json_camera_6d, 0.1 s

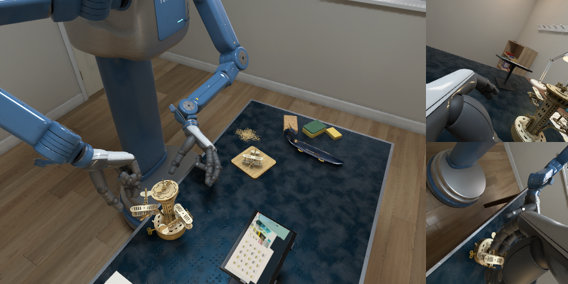R -266 171 918, 33 89 31, 35 -42 83, 42, tips 21 35 177, 34 98 178, 9 98 178, -14 57 94, -30 56 85. L -80 119 1099, -32 91 -26, -91 -21 37, 131, tips 21 10 176, 34 -142 178, 9 -142 178, -14 -57 94, -30 -55 85. Camera 932, -1 -74 -67
{"right": {"position": [-0.266, 0.171, 0.918], "rotation": [-0.874, 0.167, 0.456, 0.355, -0.423, 0.834], "gripper": 0.042, "thumb": [0.021, 0.035, 0.177], "index": [0.034, 0.098, 0.178], "middle": [0.009, 0.098, 0.178], "ring": [-0.014, 0.057, 0.094], "little": [-0.030, 0.056, 0.085]}, "left": {"position": [-0.080, 0.119, 1.099], "rotation": [-0.279, -0.355, -0.892, -0.907, -0.209, 0.367], "gripper": 0.131, "thumb": [0.021, 0.010, 0.176], "index": [0.034, -0.142, 0.178], "middle": [0.009, -0.142, 0.178], "ring": [-0.014, -0.057, 0.094], "little": [-0.030, -0.055, 0.085]}}

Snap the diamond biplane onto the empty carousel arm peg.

{"right": {"position": [-0.289, 0.149, 0.892], "rotation": [-0.874, 0.165, 0.458, 0.356, -0.425, 0.832], "gripper": 0.042, "thumb": [0.021, 0.035, 0.177], "index": [0.034, 0.098, 0.178], "middle": [0.009, 0.098, 0.178], "ring": [-0.014, 0.058, 0.093], "little": [-0.030, 0.055, 0.084]}, "left": {"position": [-0.080, 0.119, 1.098], "rotation": [-0.279, -0.355, -0.892, -0.907, -0.208, 0.366], "gripper": 0.131, "thumb": [0.021, 0.010, 0.176], "index": [0.034, -0.142, 0.178], "middle": [0.009, -0.142, 0.178], "ring": [-0.014, -0.057, 0.094], "little": [-0.030, -0.055, 0.085]}}
